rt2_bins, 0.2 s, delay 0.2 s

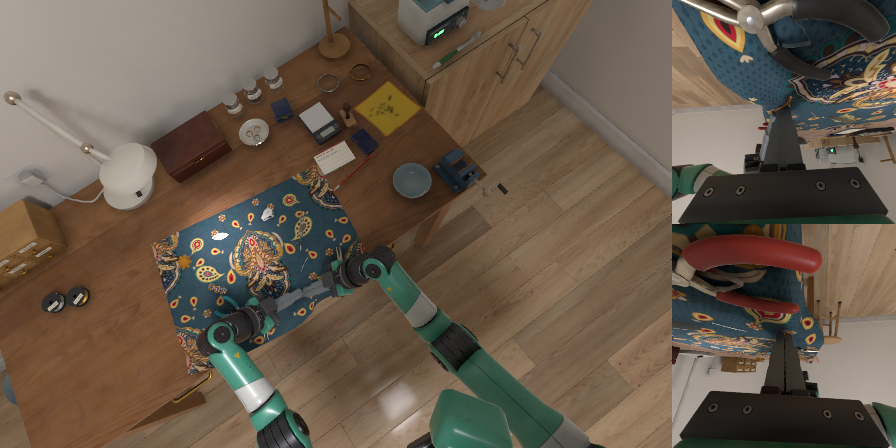R 545 88 766, 21 74 -64, -96 28 0, 0. L 551 116 772, 14 -70 -70, 98 19 1, 0. Base. Camera 360 3 1697, 32 -7 -95, -48 -87 -10

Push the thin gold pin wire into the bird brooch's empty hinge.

0 128 128 128 128 128 128 255 128 128 128 128 128 128 255 128 128 128
